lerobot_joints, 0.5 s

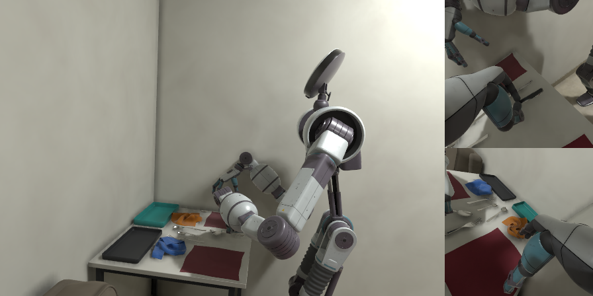R joints 11 4 17 128 26 -97 -28, 506 -283 157, 0 0 -100, 92 39 0, 119, tips 21 -14 152, 30 130 154, 6 130 155. L joints 37 38 -57 113 66 -65 -40, 434 3 47, 0 0 -100, 8 100 0, 0, tips 24 -46 133, 27 -68 136, 9 -55 83. Torso joints 554. Base. Camera 266 1489 704, 16 -98 -14, -98 -17 6
{"right_j1.pos": 10.7, "right_j2.pos": 3.7, "right_j3.pos": 17.2, "right_j4.pos": 127.5, "right_j5.pos": 26.0, "right_j6.pos": -97.4, "right_j7.pos": -28.5, "right_grip.pos": 100, "right_thumb_x.pos": 21.3, "right_thumb_y.pos": -13.6, "right_thumb_z.pos": 151.9, "right_index_x.pos": 30.0, "right_index_y.pos": 129.6, "right_index_z.pos": 153.6, "right_middle_x.pos": 5.7, "right_middle_y.pos": 130.2, "right_middle_z.pos": 154.5, "left_j1.pos": 37.4, "left_j2.pos": 37.9, "left_j3.pos": -57.5, "left_j4.pos": 112.8, "left_j5.pos": 65.9, "left_j6.pos": -64.7, "left_j7.pos": -40.4, "left_grip.pos": 0, "left_thumb_x.pos": 23.7, "left_thumb_y.pos": -45.7, "left_thumb_z.pos": 133.2, "left_index_x.pos": 27.4, "left_index_y.pos": -67.7, "left_index_z.pos": 135.5, "left_middle_x.pos": 8.8, "left_middle_y.pos": -54.7, "left_middle_z.pos": 83.1, "t1.pos": 553.7, "forward.pos": 0.0, "left.pos": 0.0, "turn_left.pos": 0.0}

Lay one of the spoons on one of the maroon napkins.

{"right_j1.pos": 10.7, "right_j2.pos": 3.7, "right_j3.pos": 17.2, "right_j4.pos": 127.5, "right_j5.pos": 26.0, "right_j6.pos": -97.4, "right_j7.pos": -28.5, "right_grip.pos": 100, "right_thumb_x.pos": 21.2, "right_thumb_y.pos": -13.5, "right_thumb_z.pos": 151.9, "right_index_x.pos": 30.0, "right_index_y.pos": 129.5, "right_index_z.pos": 153.6, "right_middle_x.pos": 5.7, "right_middle_y.pos": 130.2, "right_middle_z.pos": 154.5, "left_j1.pos": 35.3, "left_j2.pos": 40.0, "left_j3.pos": -55.3, "left_j4.pos": 115.3, "left_j5.pos": 62.6, "left_j6.pos": -62.9, "left_j7.pos": -33.6, "left_grip.pos": 0, "left_thumb_x.pos": 24.2, "left_thumb_y.pos": -48.0, "left_thumb_z.pos": 131.4, "left_index_x.pos": 27.3, "left_index_y.pos": -66.2, "left_index_z.pos": 133.8, "left_middle_x.pos": 8.8, "left_middle_y.pos": -54.7, "left_middle_z.pos": 83.0, "t1.pos": 553.8, "forward.pos": -0.1, "left.pos": 0.0, "turn_left.pos": 0.0}
